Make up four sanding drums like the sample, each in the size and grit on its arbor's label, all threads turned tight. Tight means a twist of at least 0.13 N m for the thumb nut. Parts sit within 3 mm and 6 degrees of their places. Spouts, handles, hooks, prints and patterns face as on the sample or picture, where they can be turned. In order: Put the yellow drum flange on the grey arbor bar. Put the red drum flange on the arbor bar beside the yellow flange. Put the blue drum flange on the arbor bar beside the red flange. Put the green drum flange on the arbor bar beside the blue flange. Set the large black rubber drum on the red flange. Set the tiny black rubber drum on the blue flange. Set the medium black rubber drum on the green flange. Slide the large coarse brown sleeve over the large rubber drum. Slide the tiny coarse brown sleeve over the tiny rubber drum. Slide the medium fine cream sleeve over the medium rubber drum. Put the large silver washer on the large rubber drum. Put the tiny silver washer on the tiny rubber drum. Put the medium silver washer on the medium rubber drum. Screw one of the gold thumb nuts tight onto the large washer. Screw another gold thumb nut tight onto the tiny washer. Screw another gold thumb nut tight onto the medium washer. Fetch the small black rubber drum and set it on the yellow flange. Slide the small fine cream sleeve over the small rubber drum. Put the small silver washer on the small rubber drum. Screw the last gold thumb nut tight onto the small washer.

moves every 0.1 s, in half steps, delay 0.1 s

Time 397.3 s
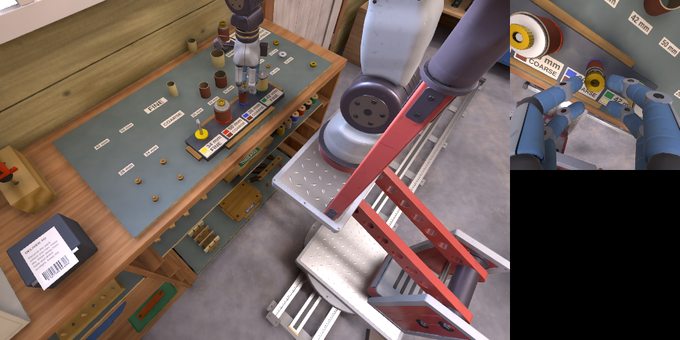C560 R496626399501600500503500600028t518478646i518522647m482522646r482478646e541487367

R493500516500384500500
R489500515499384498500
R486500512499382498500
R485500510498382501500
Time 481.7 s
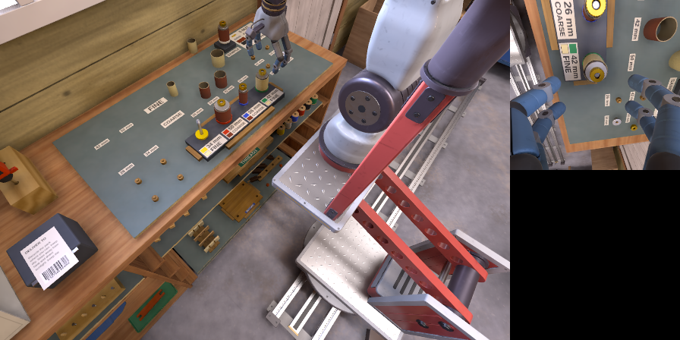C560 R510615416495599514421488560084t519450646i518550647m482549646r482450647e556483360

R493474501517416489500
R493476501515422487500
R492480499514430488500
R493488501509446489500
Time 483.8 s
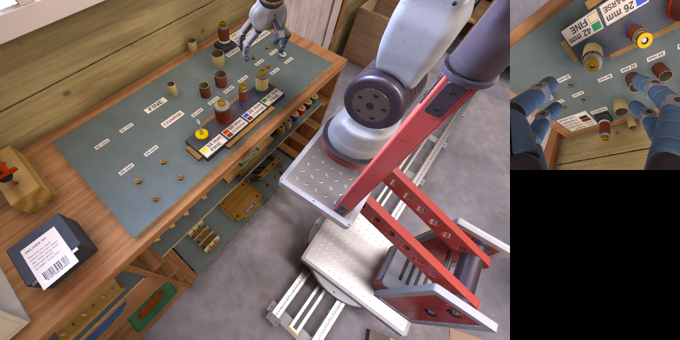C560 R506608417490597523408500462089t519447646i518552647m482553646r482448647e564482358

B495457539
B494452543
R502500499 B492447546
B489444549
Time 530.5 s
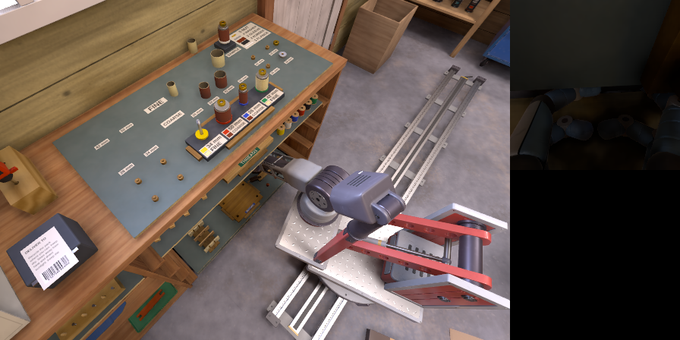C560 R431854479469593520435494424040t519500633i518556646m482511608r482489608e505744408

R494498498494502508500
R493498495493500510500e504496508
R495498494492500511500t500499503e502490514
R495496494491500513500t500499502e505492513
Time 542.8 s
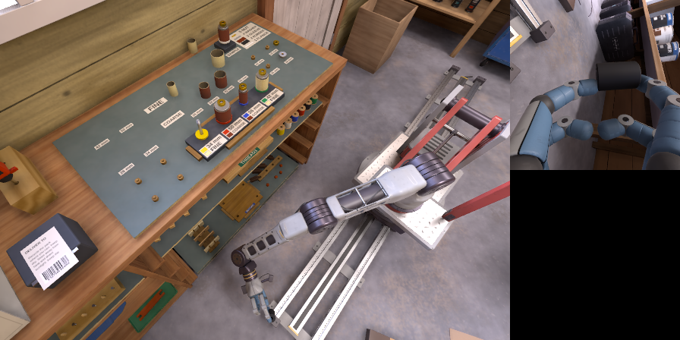C560 R515785243539535415494409459040t518498636i518553646m482511608r482489608e559703321

R560444481534486502500
R561438493536488504500
R563436504537488507500
R562432514537488510500
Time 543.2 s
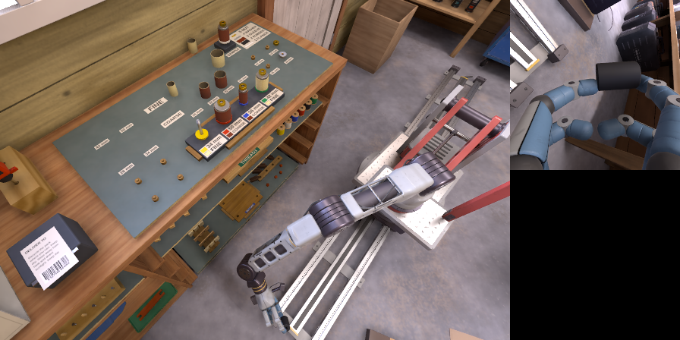C560 R528774239546555431500422437040t518498636i518553646m482511608r482489608e563676312

R565430523536488512500
R565420531534486514500
R565414537533484516500
R564410545530484519500
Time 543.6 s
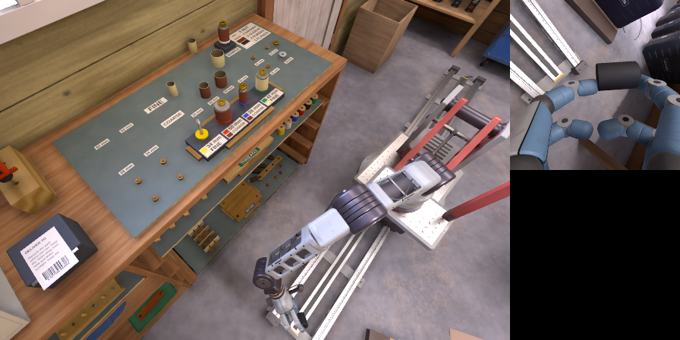C560 R541759244545575452512441420040t518498636i518553646m482511608r482489608e573648309

R561406549528484523500
R559402548525480524500
R555400547521478525500
R550398548519478525500
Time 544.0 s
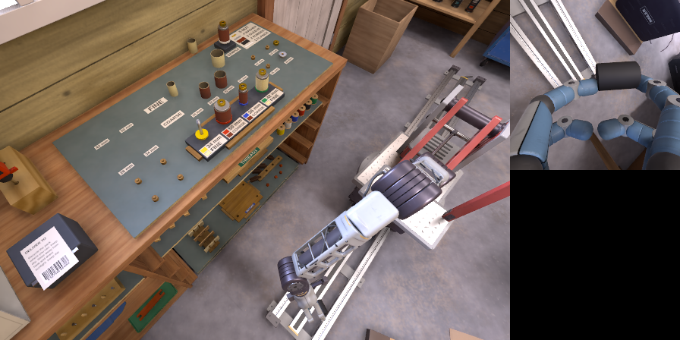C560 R554740255536589473530462413040t518498636i518553646m482511608r482489608e590621311

R548396550517476526500
R546396550515474526500
R544396551514474528500
R538404550513476525500
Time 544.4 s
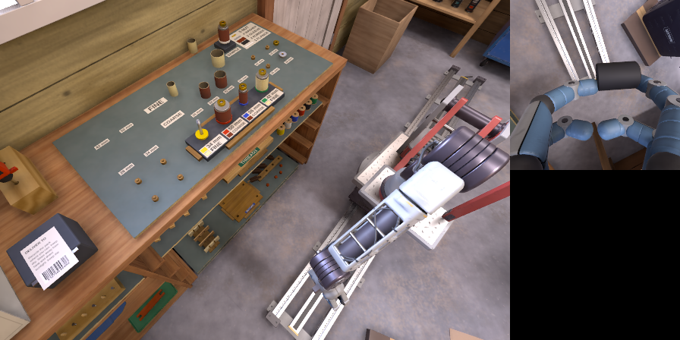C560 R565719266521597489551480416040t518498636i518553646m482511608r482489608e611601320

R531414544509480523500
R523434534508484518500
R519452527507488514500
R512472517505492507500
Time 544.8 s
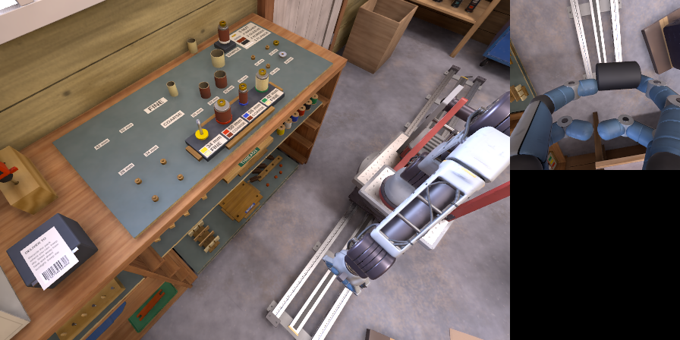C560 R571701276504600498565496424040t518498636i518553646m482511608r482489608e629590331

R506484508
R502494502502498500500
hold
hold
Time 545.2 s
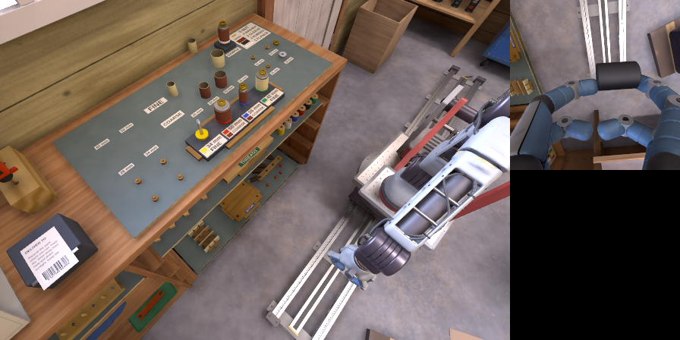C560 R573697278500600500568500427040t518498636i518553646m482511608r482489608e633588334

hold
R500498500
R498492498e500494500
R497484497e500486500
R498478498e498478500
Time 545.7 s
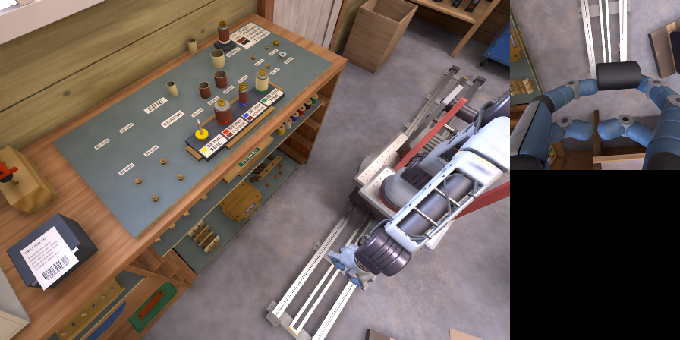C560 R573696278500600500568500427040t518498636i518553646m482511608r482489608e633588334

R500472500e498470500
R500466500e498462500
R498462500e498456500
R498456500e500454500
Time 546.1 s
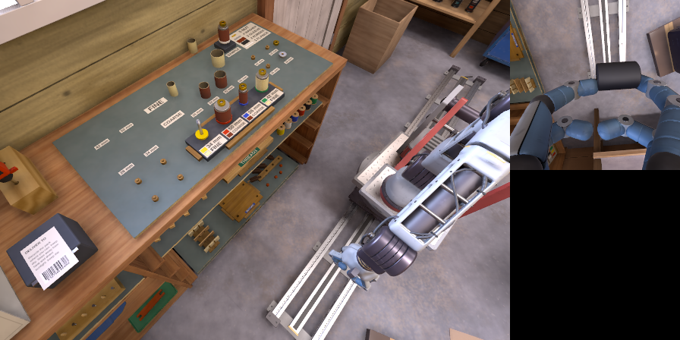C560 R572690278500600500568500427040t518498636i518553646m482511608r482489608e633582334

R500450500e502454502
R500448500e503454503
R500454500e502454500
R500456500e500454500
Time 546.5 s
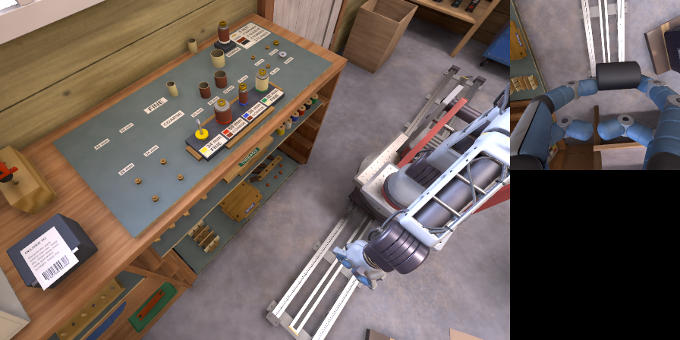C560 R572680278500600500568500427040t518498636i518553646m482511608r482489608e633572334

R500458500e500454500
R500458500e500454500
R500458500e500454500
R500456500e502454500
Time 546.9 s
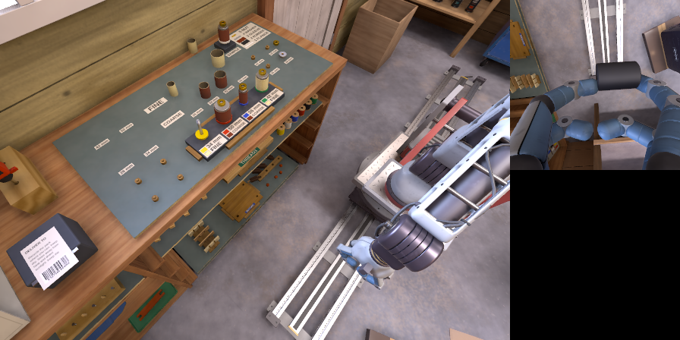C560 R572671278500600500568500427040t518498636i518553646m482511608r482489608e633563334

R500458500e500456500
R502462500e500456500
R502460500e500456500
R500458500e500456500
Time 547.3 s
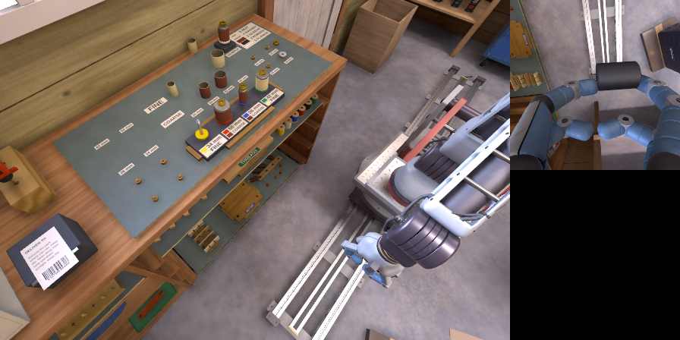C560 R572662278500600500568500427040t518498636i518553646m482511608r482489608e633553334

R500458500e500456500
R500456500e502456502
R500460500e500458500
R500462500e500458500
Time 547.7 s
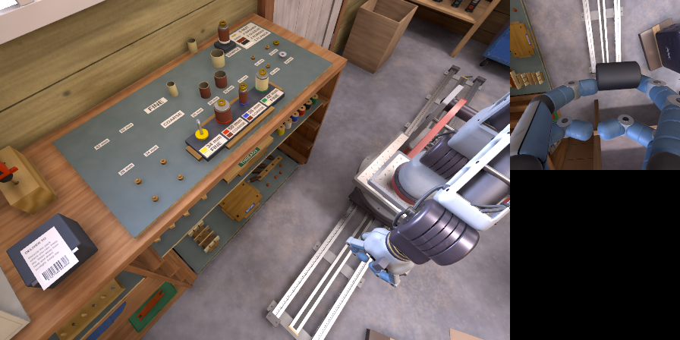C560 R572653278500600500568500427040t518498636i518553646m482511608r482489608e633544334

R500462500e500458500
R502458500e502458502
R502458502e502458502
R500456502e503458503
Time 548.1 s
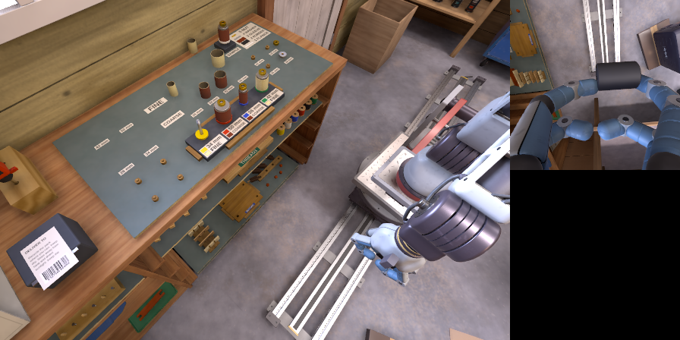C560 R572645278500600500568500427040t518498636i518553646m482511608r482489608e633535334

R500460500e500460500
R500462500e500460500
R500462500e500460500
R500458500e503458503
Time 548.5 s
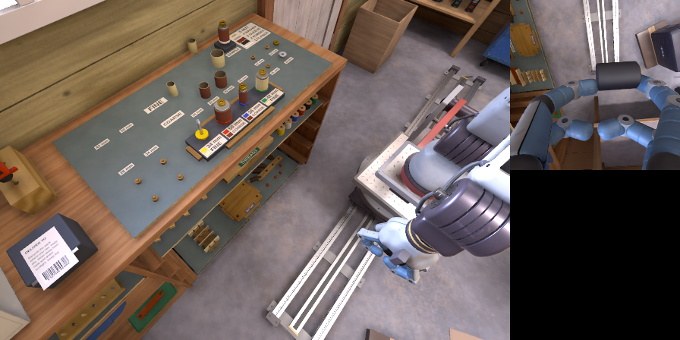C560 R573636278500600500568500427040t518498636i518553646m482511608r482489608e633527334

R502458500e502458502
R502456500e503458503
R500460500e502460500
R500462500e500460500
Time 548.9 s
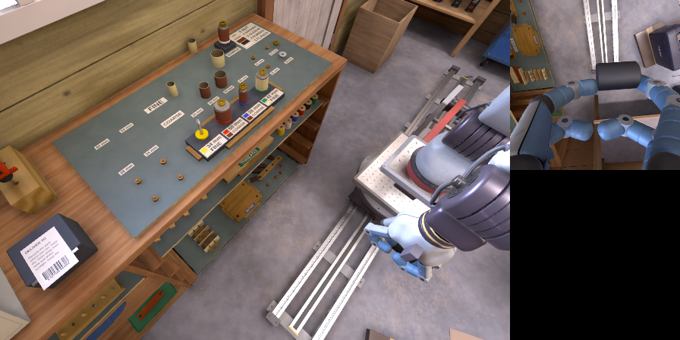C560 R573627278500600500568500427040t518498636i518553646m482511608r482489608e633518334

R500458500e502458502
R500456500e503458503
R500458500e502460502
R500460500e502460502
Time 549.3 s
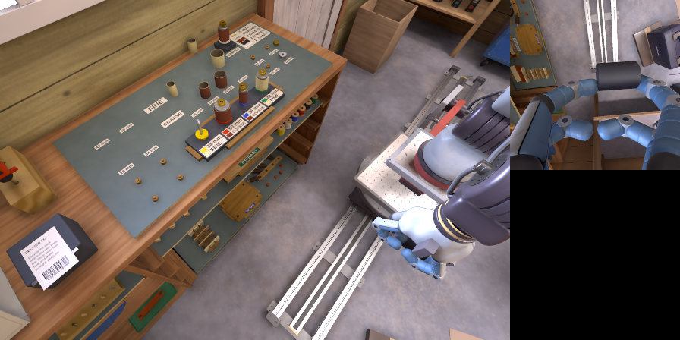C560 R573618278500600500568500427040t518498636i518553646m482511608r482489608e633510334

R500458500e502460502
R500460500e502460502
R500460500e502460502
R500458500e503460503
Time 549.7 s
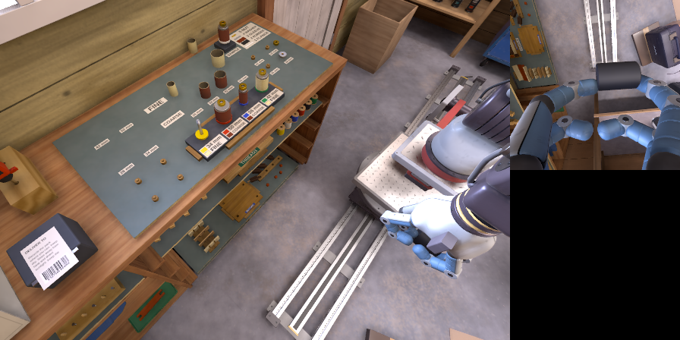C560 R573610278500600500568500427040t518498636i518553646m482511608r482489608e633501334

R500456500e503460503
R500460500e502462502
R500466500e500464500
R500474500e498466498
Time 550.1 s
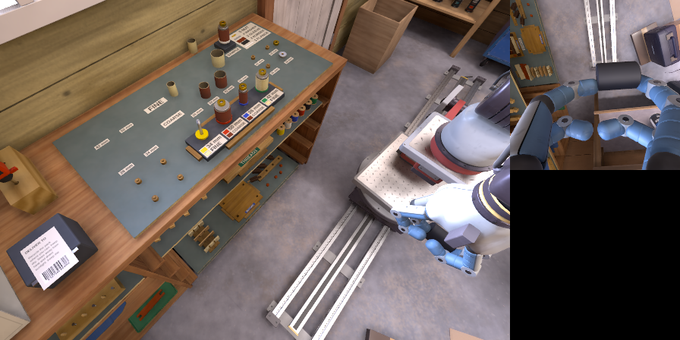C560 R573601278500600500568500427040t518498636i518553646m482511608r482489608e634493334

R500480500e498474500
R498486500e500486500
hold
hold
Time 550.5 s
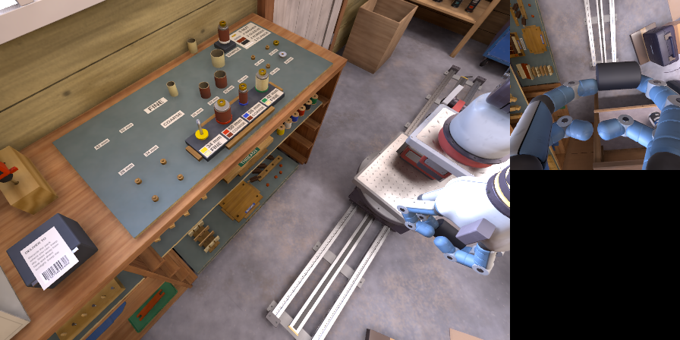C560 R573597278500600500568500427040t518498636i518553646m482511608r482489608e633488334

hold
hold
B501500499
B503500495
B507501488
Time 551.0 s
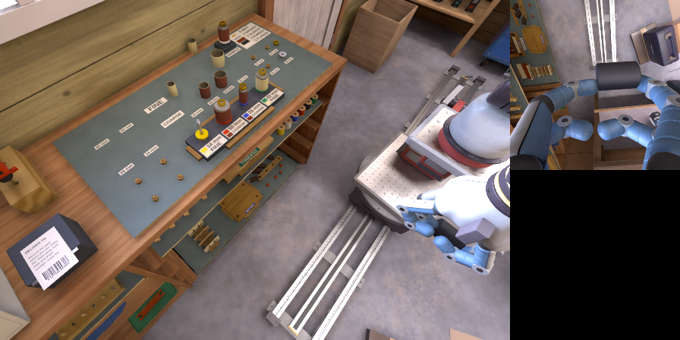C560 R572596279500600500568500427040t518498636i518553646m482511608r482489608e633488334

B511502479
B515502472
B519502465
B524504458
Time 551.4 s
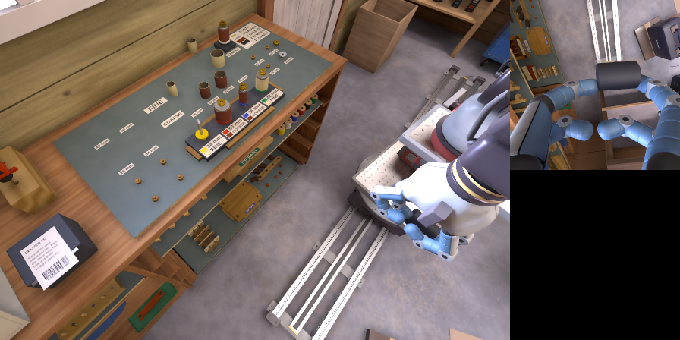C560 R561596284500600500563500422040t518498636i518553646m482511608r482489608e627488335

B528506452
R500500498 B532507446
B535509440
B539512434
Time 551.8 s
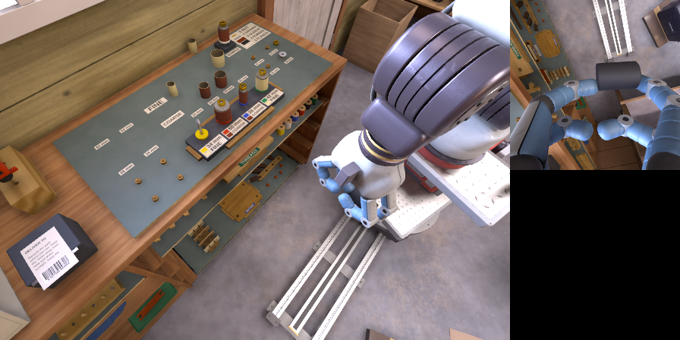C560 R537597297500600500551500414040t518498636i518553646m482511608r482489608e611488338

R500498500 B543515430
B546519426
B547523423
B548526419
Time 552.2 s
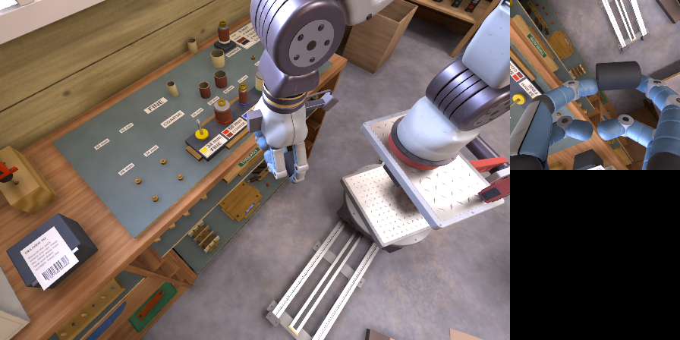C560 R508596317501600500532500405040t518498636i518553646m482511608r482489608e589488342

B549530417
B548535415
B547539415
B545541414
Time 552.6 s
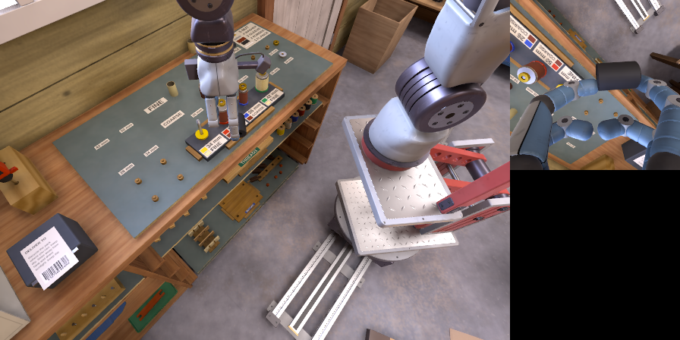C560 R483596344501600500508500400040t518498636i518553646m482511608r482489608e567488348

B542544414
R500498500501500502500 B538546415
B534546418
B529546420
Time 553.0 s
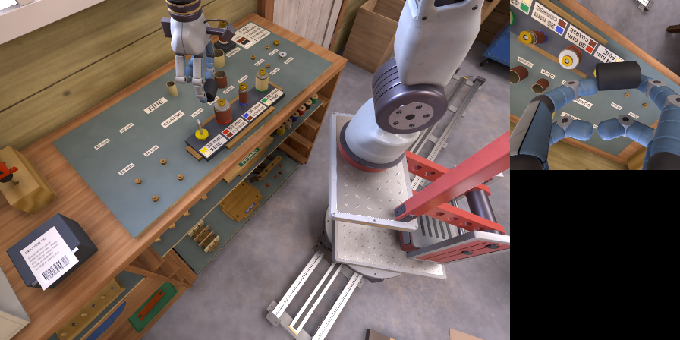C560 R468596371500600500482500402040t518498636i518553646m482511608r482489608e551488355

B525546423
R501500499 B522544426
B517541431
B513538436
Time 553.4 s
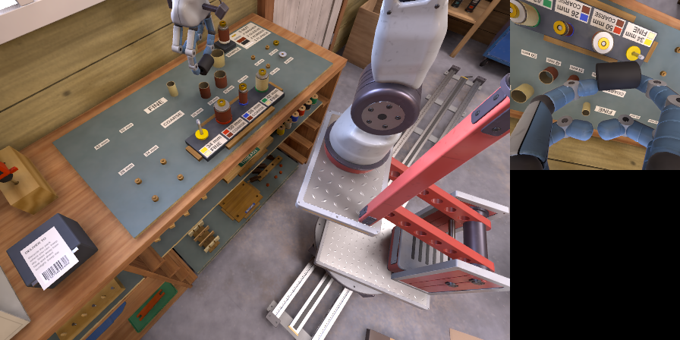C560 R466597394500600500461500408040t518498636i518553646m482511608r482489608e542488361

B511535441
B508532446
B505528452
B503523459
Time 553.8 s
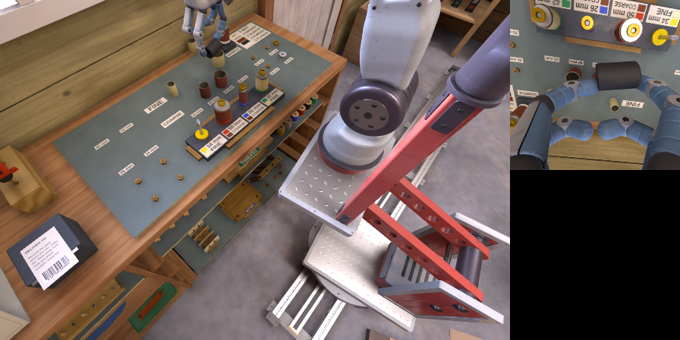C560 R471596411500600500446500416040t518498636i518553646m482511608r482489608e540488365

B502519467
B502515474
R500500500 B501511481
B500506488
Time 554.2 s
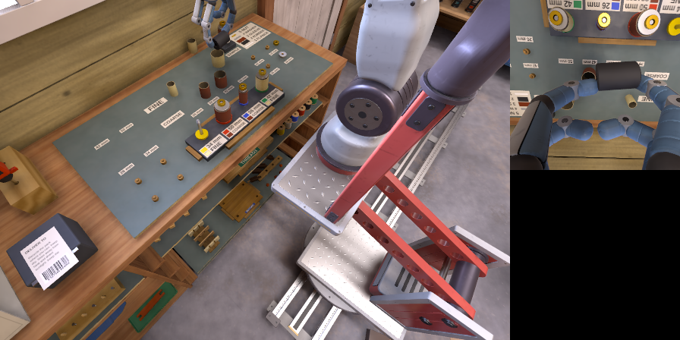C560 R476597419500600500438500421040t518498636i518553646m482511608r482489608e541488367

hold
hold
hold
hold
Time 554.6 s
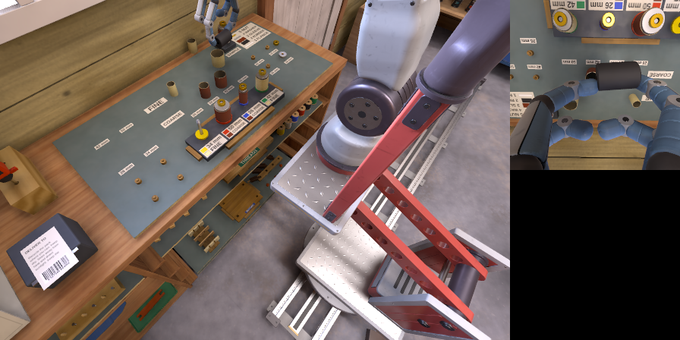C560 R478596420500600500437500422040t518498636i518553646m482511608r482489608e541488367

E503500
E521500
E551500
E580500
E594499
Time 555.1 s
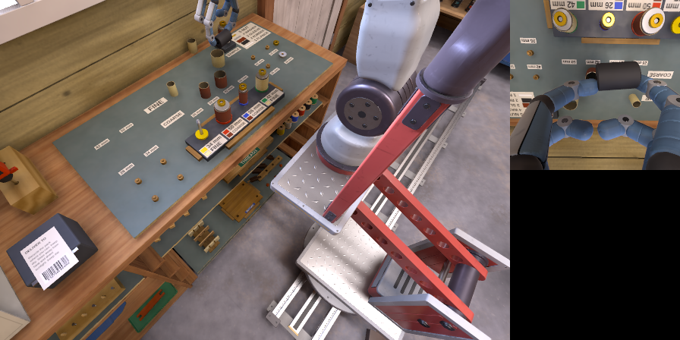C560 R478596420500600500437500422040t518498636i518553646m482511608r482489608e541488367

E587499
E559500
hold
hold
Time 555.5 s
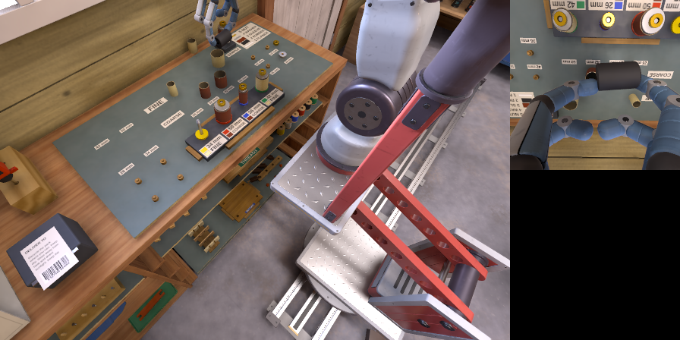C560 R477596420500600500437500422040t518498636i518553646m482511608r482489608e541488367

hold
hold
hold
hold
R489510494
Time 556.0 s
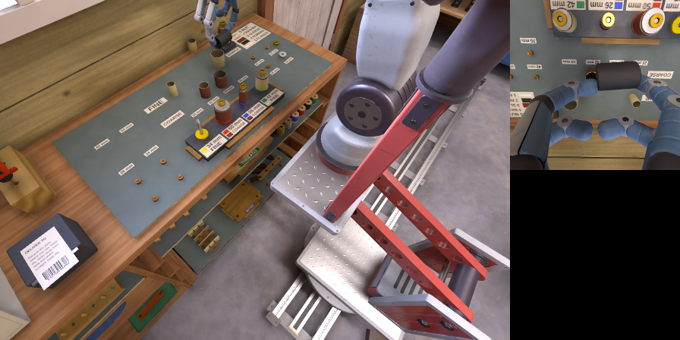C560 R478596420500600500437500422040t518498636i518553646m482511608r482489608e541488367

R475522485
R459536475
R446546468499502501500
R433558461497502503500
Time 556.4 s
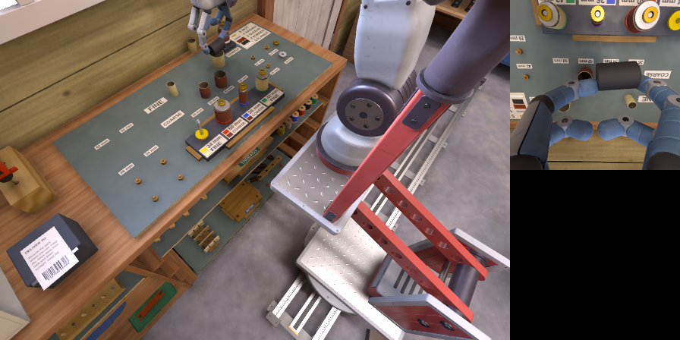C560 R471602416500600500437500422040t518498636i518553646m482511608r482489608e537489369

R426564457497502503500
R422568455497502503500
R422568455
R422568455497500503500
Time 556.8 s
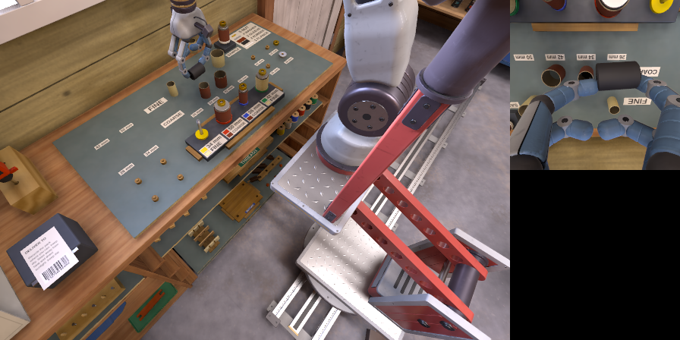C560 R455616407499600499436498424040t518498636i518553646m482511608r482489608e523495372

R420566453497500503500
R423568454496502501500
R426568454497502503500
R431564460497502503500
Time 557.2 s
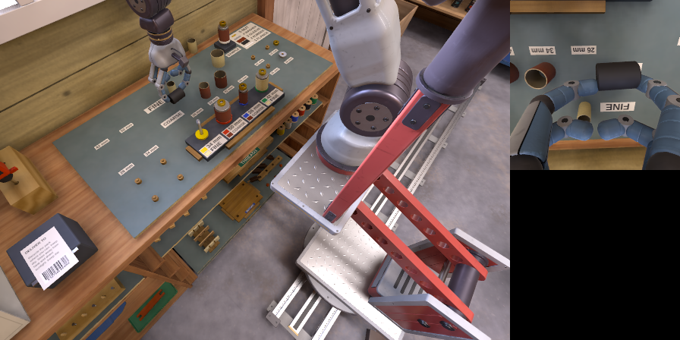C560 R439631397499600497435496424040t518498636i518553646m482511608r482489608e507504372

R438558464497502503500
R455550474
R468538480
R483522491
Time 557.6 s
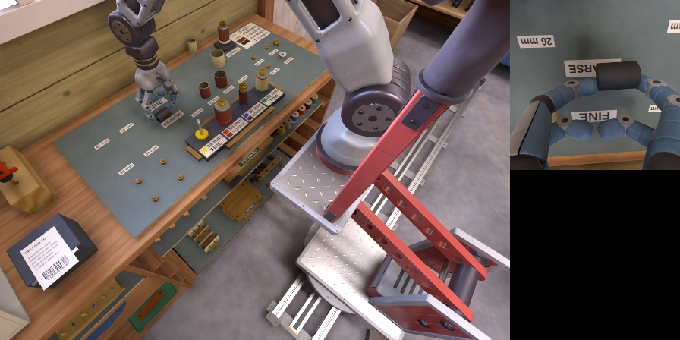C560 R427642390498600495434495425040t518498636i518553646m482511608r482489608e494514372

R492512497499500501500
R499506499
hold
hold
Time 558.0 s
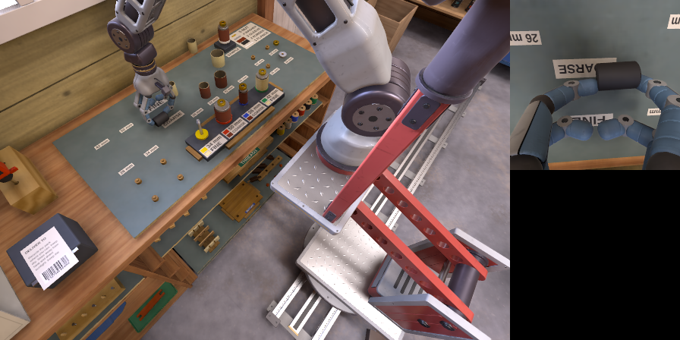C560 R425645390497600495434494425040t518498636i518553646m482511608r482489608e491517372

hold
hold
hold
R501502499
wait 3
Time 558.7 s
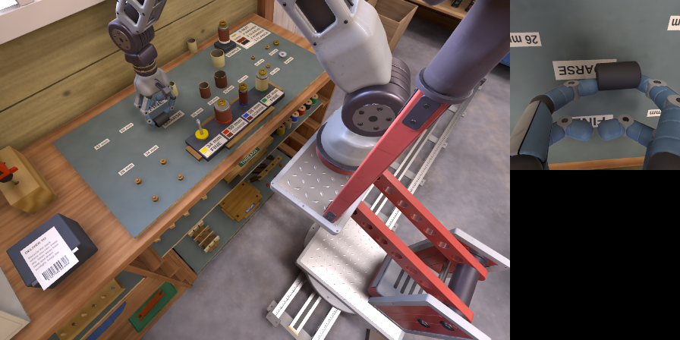C560 R426645389497600495434494425040t518498636i518553646m482511608r482489608e491517372

R499502501
R497504503
R498506504
R500506503
R499508501
